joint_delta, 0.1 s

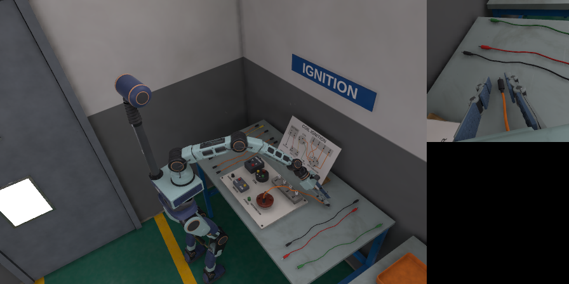R joints 35 72 -9 56 -46 19 -108, 610 -589 62, 27 -64 -72, -92 -39 0, 34. Torso joints 397. Base. Camera -427 -1193 1518, 39 66 -65, 79 -60 -14

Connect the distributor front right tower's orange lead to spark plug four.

R448525411510491466599500 B500500500
